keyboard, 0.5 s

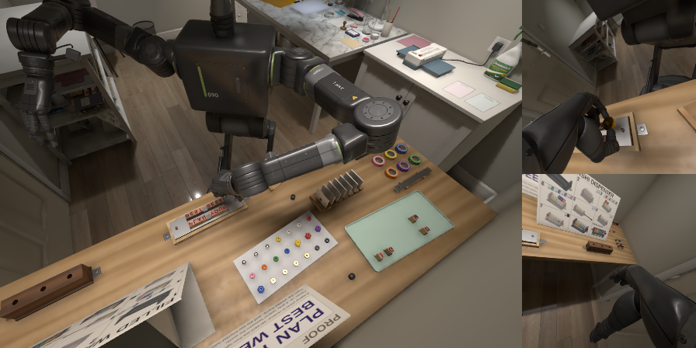R -549 453 493, 0 100 0, -16 0 -99, 96, tips 15 -12 123, 21 106 124, 4 106 125, -13 107 122, -28 104 102. L -92 632 384, 1 100 1, 76 0 -64, 11, tips 18 -29 106, 18 -65 107, 6 -45 65, -10 -41 58, -22 -41 52. Base. Camera 694, 0 81 59, 100 0 0

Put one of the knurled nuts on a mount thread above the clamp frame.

L> f6 x11 ring 0 -1 0
